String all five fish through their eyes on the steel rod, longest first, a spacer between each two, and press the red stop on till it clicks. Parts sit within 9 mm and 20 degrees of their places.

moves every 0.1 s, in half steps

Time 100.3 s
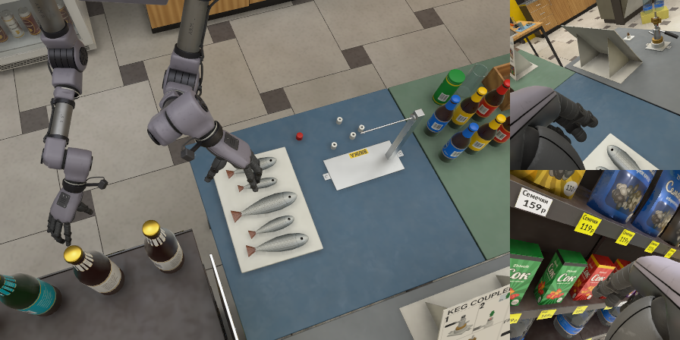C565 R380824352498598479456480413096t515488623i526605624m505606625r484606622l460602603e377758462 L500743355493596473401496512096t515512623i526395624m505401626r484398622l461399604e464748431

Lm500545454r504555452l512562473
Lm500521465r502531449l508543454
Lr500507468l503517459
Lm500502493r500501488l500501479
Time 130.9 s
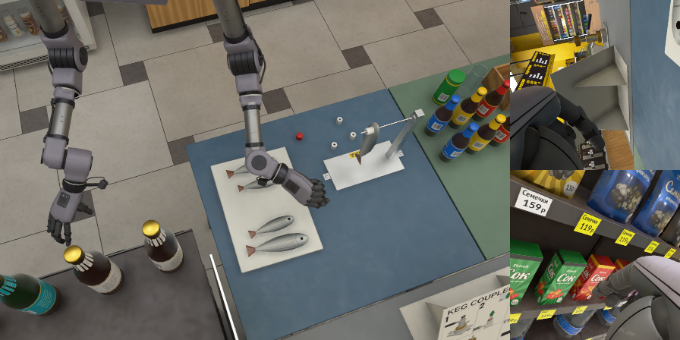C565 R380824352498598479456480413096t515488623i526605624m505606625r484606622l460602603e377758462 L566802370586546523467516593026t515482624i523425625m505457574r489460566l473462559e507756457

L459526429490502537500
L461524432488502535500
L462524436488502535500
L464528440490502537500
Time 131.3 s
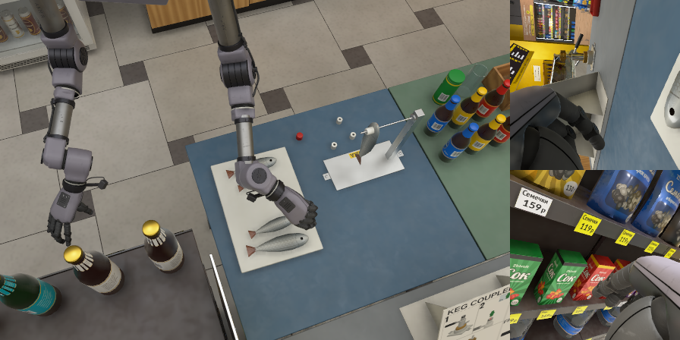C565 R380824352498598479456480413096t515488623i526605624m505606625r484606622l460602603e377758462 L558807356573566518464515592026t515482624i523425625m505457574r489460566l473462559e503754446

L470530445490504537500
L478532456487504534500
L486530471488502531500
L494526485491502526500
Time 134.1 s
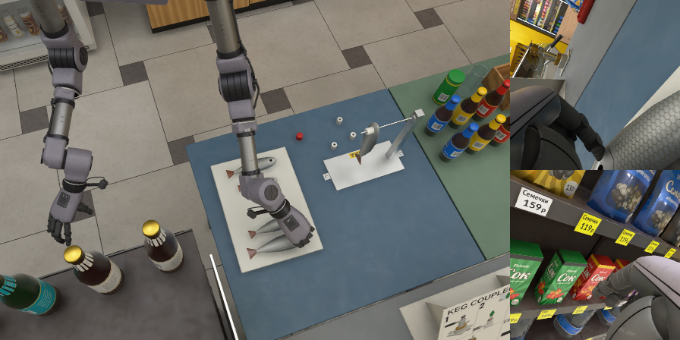C565 R380824352498598479456480413096t515488623i526605624m505606625r484606622l460602603e377759462 L553822344548587511456513589005t513468624i522440625m505457570r489460562l473462556e502749432

L502412523509486469500t504485495i499515494m500500497r500500497l500500498
L508416531513492466500t504482494i499518493m500500497l500499498
L512422538515496462500t503479493i498520492m500500497r500499497l500499498
L515430546514498461500t504477491i498523490m500500497l500499498
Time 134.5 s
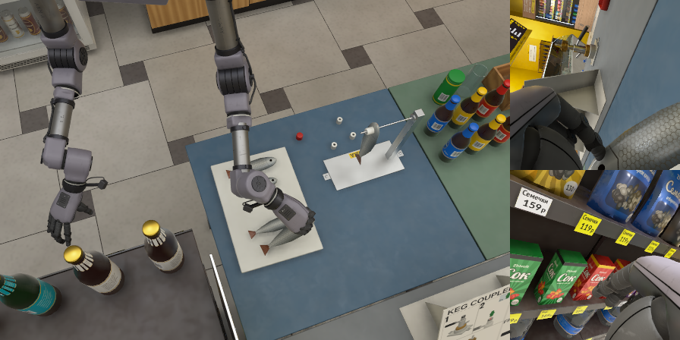C565 R380824352498598479456480412096t515488623i526605624m505606625r484606622l460602603e377758462 L555806350564574520454516587005t514468624i522440625m505457566r489460559l473462554e500753440

L516438550515498462500t505474490i498525488r500499498l500499498
L520446552515500462500m500499498r500499498
L524452554515502462500t506475490l500499499
L528454559515502462500m500499499r500499499
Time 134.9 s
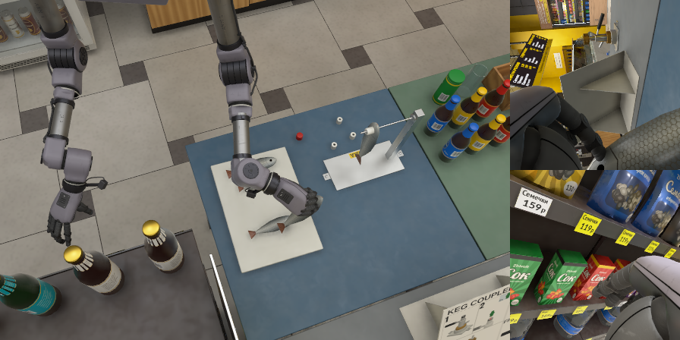C565 R380824352498598479456480412096t515488623i526605624m505606625r484606622l460602603e377758462 L560791363583548527460520589004t512467623i522440625m505456563r488458556l472460551e503755450

L528460559513500463500
L529462561512500462500
L530464562514502461500
L531468564513502463500
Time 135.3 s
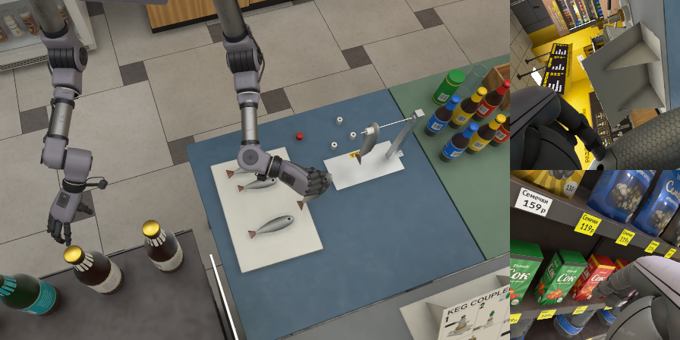C565 R380824352498598479456480412096t515488623i526605624m505606625r484606622l460602603e377758462 L566781376593521529466521592004t512467623i522440625m505455563r488458556l472460551e508756462

L533470563513500463500
L534472562512500462500
L533474560512500462500
L534478557513500463500
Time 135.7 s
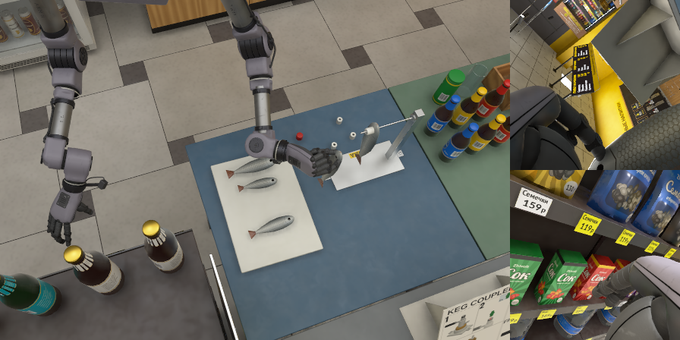C565 R380824352498598479456480412096t515488623i526605624m505606625r484606622l460602603e377758462 L574773390595491529473521594004t512466623i522440625m505455563r488458556l472460551e517753473

L533480550513498463500
L534482544510498463500
L532488534511500467500t508476490r500499500
L525494521510500473500
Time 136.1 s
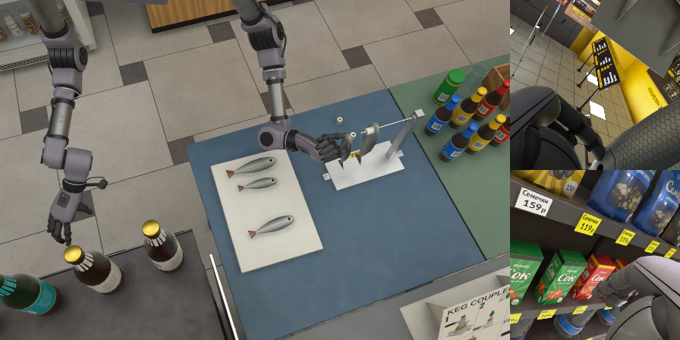C565 R380824352498598479456480412096t515488623i526605624m505606625r484606622l460602603e377758462 L581769399589464527478519596004t512466623i522440625m505455563r488457556l472460551e524749478

L515498511506500481500t507478492i498523489
Lt506486496i499515494l500499499
Lt505489497i499513495m500499499
L500500500t504490497i499511496
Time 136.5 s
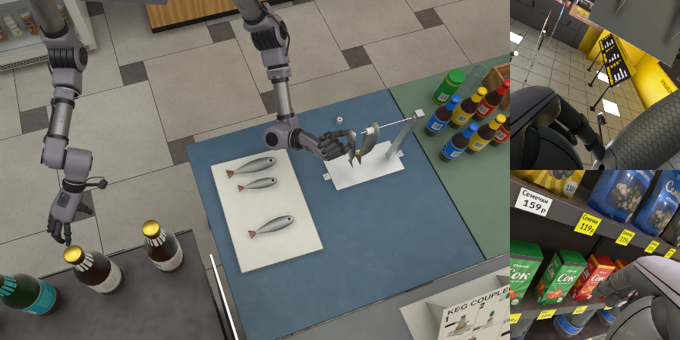C565 R380824352498598479456480413096t515488623i526605624m505606625r484606622l460602603e377758462 L582768401586456526480518596006t515468624i522440625m505455563r488457556l472459550e526748478

hold
L503500500500500503500t502489497
L504498502497500512500
L508496504494500519500
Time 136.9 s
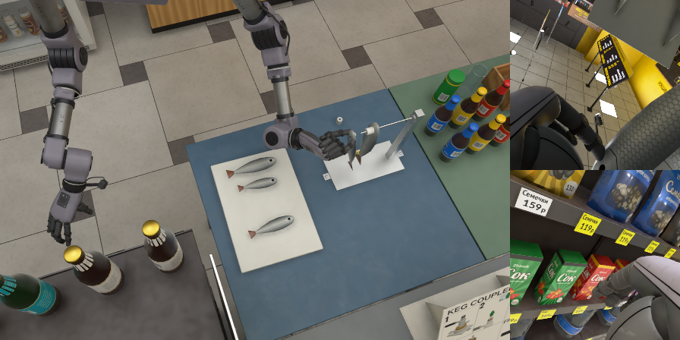C565 R380824352498598479456480413096t515488623i526605624m505606625r484606622l460602603e377758462 L583768401588460527479518596007t515469624i522440625m505454562r488457556l472459550e526748479

L509496506491500526500
L509496506491500526500
L508496504494500522500t501487496i499512495m500501501
L508496504496500515500t501488496i499511496
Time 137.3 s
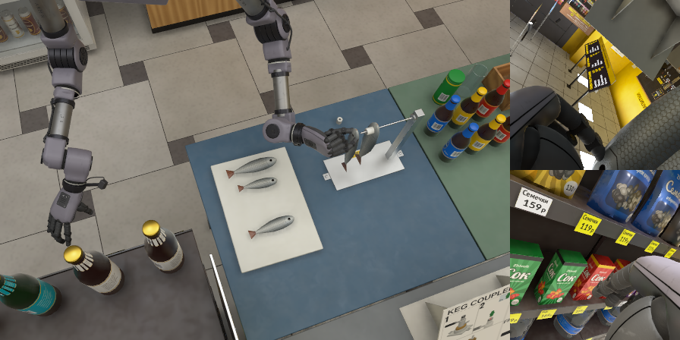C565 R380825352498598479456480412096t515488623i526605624m505606625r484606622l460602603e377758462 L585768402593478528476520595007t515469624i522440625m505455562r488457556l472459550e528746483

L512498503t501485496i499513495
L516500506498500501500t503483495i499516494
L516500506t503480493i498519492
L513500505t504478492i498521491
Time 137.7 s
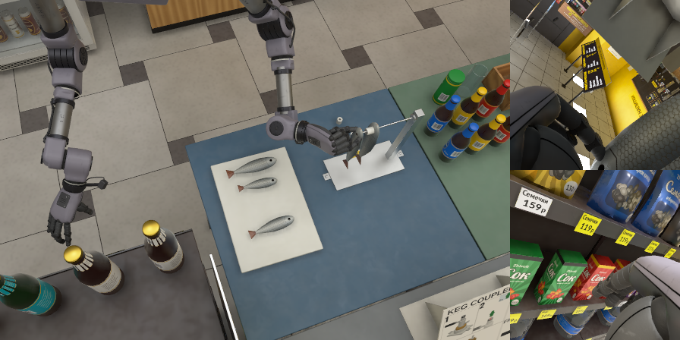C565 R380824352498598479456480413096t515488623i526605624m505606625r484606622l460602603e377758462 L588768403594481529475520595005t514468624i522440625m505455563r488457556l472459550e530745484

Lt504476491i498524489
L503500500t505475490i498525488
hold
Lt507475490
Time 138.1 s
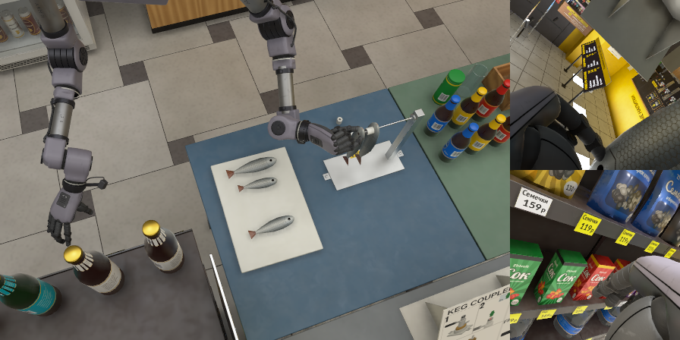C565 R380824352498598479456480413096t515488623i526605624m505606625r484606622l460602603e377758462 L589768404594481529475520595004t512467623i522441625m505455563r488457556l472459550e531744484

L504500502
L513500505
L520500508
L522498506
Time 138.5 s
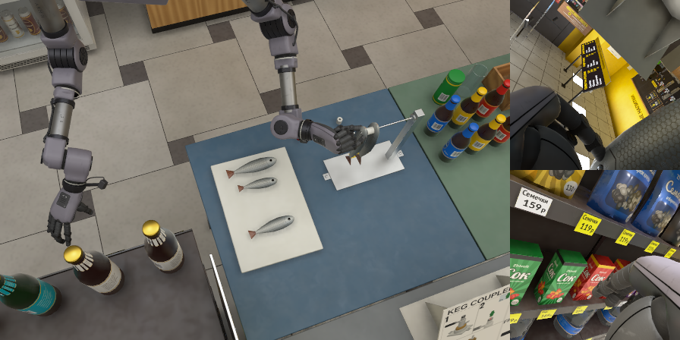C565 R380824352498598479456480413096t515488623i526605624m505606625r484606622l460602603e377758462 L592768405594481529475520595004t512467623i522440625m505455563r488457556l472459550e532743484

L519498506t504486496i499514495
L512500503t500499500i500501500
Lt500501500i500499500
hold
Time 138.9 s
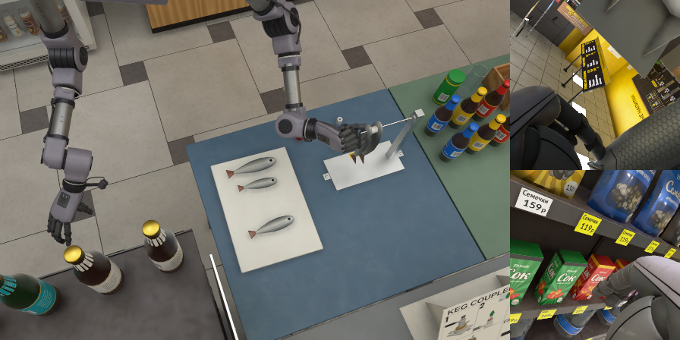C565 R380825352498598479456480413096t515488623i526605624m505606625r484606622l460602603e377758462 L594768405594481529475520595007t512469624i522439626m505455563r488457556l472459550e534742485

L500500500t500500499i500500499
Lt500500499i500500499
Lt500504500i500496500
Lt502509500i501491500m500501505r500502504l500502504
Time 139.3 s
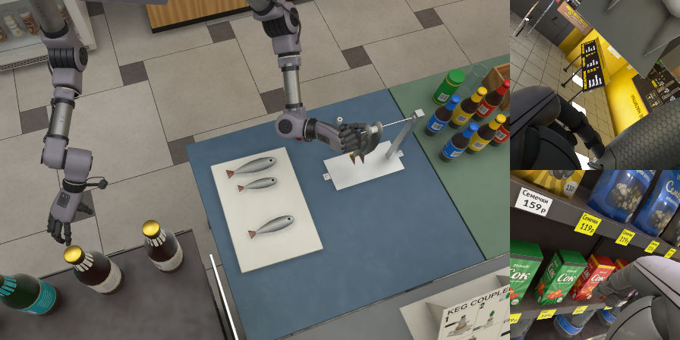C565 R380824352498598479456480413096t515488623i526605624m505606625r484606622l460602603e377758462 L594768405594481529475520595009t512470623i522437625m505455563r488457556l472459550e534742485

Lt503511501i501489501m500502507r500503506l500501504
L492504499497502507500t502507501i500494501m500501509r500502507l501503506
L481512494492504513500t501502501m500500506r500501506l500502506
L474530494488506521500i500501500m500499504r500500504l500501504
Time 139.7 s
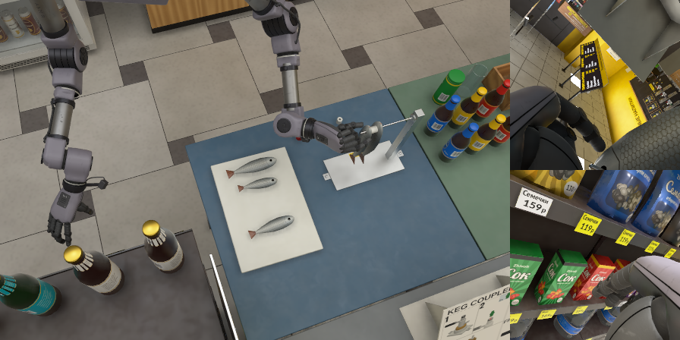C565 R380825352498598479456480413096t515488623i526605624m505606625r484606622l460602603e377758462 L593769405595486528476522595022t515480624i523428626m505457572r489459563l473462557e533742485

L472548498484508526500r500500503l500500503
L471564511484508529500
L471574525485508530500m500500501
L473574541486508532500
